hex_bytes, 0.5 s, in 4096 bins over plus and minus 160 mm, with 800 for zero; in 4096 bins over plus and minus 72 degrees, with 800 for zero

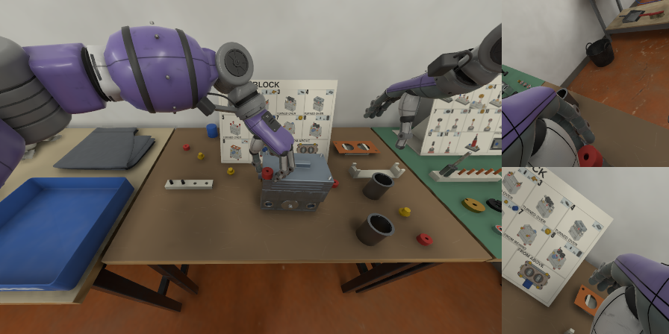R 319 220 353, 0 100 0, 0 0 100, 96, tips 15 -20 119, 21 113 120, 4 114 121, -12 115 117. L 41 287 271, -3 100 -3, -88 -1 48, 30, tips 15 -23 124, 24 -68 125, 6 -69 125, -10 -42 60. Base. Head 0 45. Camera 1263, 0 71 71, 100 0 0

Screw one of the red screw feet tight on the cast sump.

8008008008008008000008008008008008008008008008008008008007EE8027FB8378052D4AF3800800800800800800800800800801813833800800800800800
